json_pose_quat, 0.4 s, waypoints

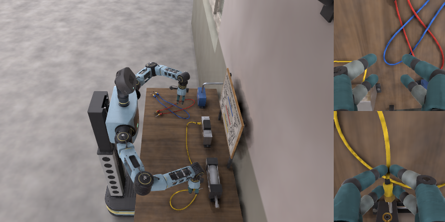R 473 -363 925, -1 1 -100, -2 100 1, 2, tips 18 -10 132, 19 8 132, -19 11 130, -19 -15 130. L 413 297 1039, -5 0 -100, 10 100 0, 37, tips 18 26 131, 19 -27 131, -19 -26 131, -19 26 131. Base. Camera 308 -1076 2342, 0 69 -72, 100 1 1
{"right": {"position": [0.473, -0.363, 0.925], "rotation": [0.007, 0.011, -1.000, -0.005], "gripper": 0.002, "thumb": [0.018, -0.010, 0.132], "index": [0.019, 0.008, 0.132], "middle": [-0.019, 0.011, 0.130], "ring": [-0.019, -0.015, 0.130]}, "left": {"position": [0.413, 0.297, 1.039], "rotation": [0.025, -0.049, -0.998, 0.000], "gripper": 0.037, "thumb": [0.018, 0.026, 0.131], "index": [0.019, -0.027, 0.131], "middle": [-0.019, -0.026, 0.131], "ring": [-0.019, 0.026, 0.131]}, "base": [0.000, 0.000, 0.000]}

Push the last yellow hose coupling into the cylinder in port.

{"right": {"position": [0.487, -0.369, 0.908], "rotation": [-0.001, 0.003, -1.000, -0.001], "gripper": 0.000, "thumb": [0.018, 0.010, 0.121], "index": [0.019, -0.021, 0.114], "middle": [-0.019, -0.013, 0.117], "ring": [-0.019, 0.010, 0.118]}, "left": {"position": [0.412, 0.297, 1.039], "rotation": [0.026, -0.049, -0.998, 0.000], "thumb": [0.019, 0.027, 0.131]}}
